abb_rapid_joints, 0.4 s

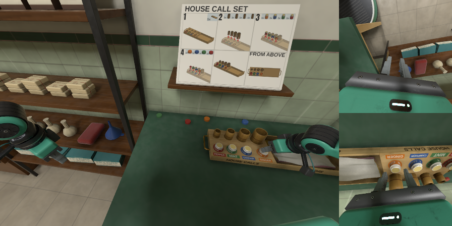R joints 62 105 -81 130 66 -51 41, 411 -510 912, 43 -4 -90, 10 99 0, 47. L joints 111 76 -107 132 90 -84 19, 438 339 1000, 13 -1 -99, 59 81 7, 24. Torso joints 615. Base. Head -8 40. Camera 136 -12 1416, 76 -11 -64, -14 -99 0
T_ROB_R: MoveAbsJ [62.3,105.0,-80.9,130.1,66.3,-51.0,41.3], vmax, fine, tool0;
T_ROB_R: g_MoveTo 47.3;
T_ROB_L: MoveAbsJ [110.6,76.0,-106.8,131.8,89.9,-84.2,19.2], vmax, fine, tool0;
T_ROB_L: g_MoveTo 23.8;
Set_torso [615.1];
Set_base [0.0,0.0,0.0];
Set_head [-8.0,40.0];

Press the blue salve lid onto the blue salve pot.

T_ROB_R: MoveAbsJ [62.2,105.0,-80.5,128.8,67.7,-51.1,39.9], vmax, fine, tool0;
